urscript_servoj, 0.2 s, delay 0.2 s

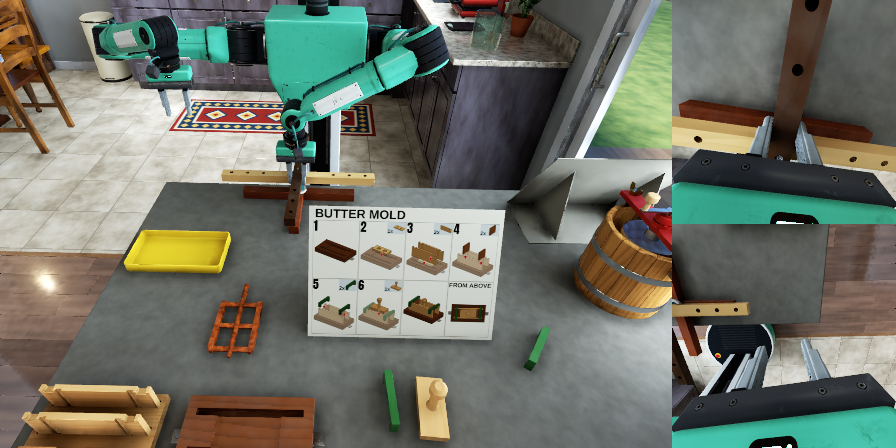R joints 106 80 -84 127 -75 105 41, 404 -385 284, 0 0 -100, 15 -99 0, 46. L joints 108 7 -118 107 101 -61 92, 462 -50 97, 0 -1 -100, -2 -100 1, 30. Torso joints 588. Base. Camera 1465 60 787, -76 1 -65, -1 100 2
servoj([1.8453, 1.3989, -1.4703, 2.2248, -1.3052, 1.8333, 0.7112]) # right
rq_move(149) # right
servoj([1.8823, 0.1224, -2.0541, 1.8637, 1.7621, -1.0607, 1.5976]) # left
rq_move(186) # left
set_torso([0.588])
set_base([0.000, 0.000, 0.0000])

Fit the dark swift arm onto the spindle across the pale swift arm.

servoj([1.8461, 1.3986, -1.4698, 2.2254, -1.3043, 1.8341, 0.7124]) # right
servoj([1.8660, 0.1166, -2.0684, 1.8632, 1.7398, -1.0490, 1.6066]) # left
rq_move(209) # left
